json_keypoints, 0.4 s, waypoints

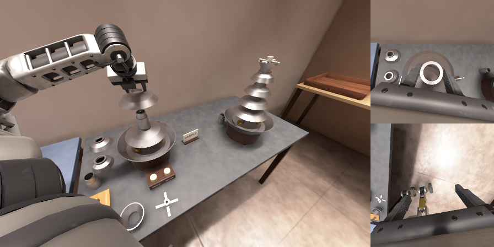R 387 -308 361, 0 0 -100, 0 -100 0, 110. L 413 456 383, 47 45 -76, 70 -72 0, 54. Base. Head 31 38. Camera 114 45 573, 67 41 -61, 52 -85 0
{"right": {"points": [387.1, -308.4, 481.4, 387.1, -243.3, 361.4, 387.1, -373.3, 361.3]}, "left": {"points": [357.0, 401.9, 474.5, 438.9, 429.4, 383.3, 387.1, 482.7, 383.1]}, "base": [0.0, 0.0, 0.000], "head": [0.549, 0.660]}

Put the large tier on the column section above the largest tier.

{"right": {"points": [387.0, -308.5, 481.4, 387.1, -243.4, 361.5, 387.0, -373.4, 361.4]}, "left": {"points": [341.2, 372.5, 457.1, 415.2, 411.9, 365.4, 365.4, 452.6, 365.2]}, "base": [0.1, -0.1, 0.000]}
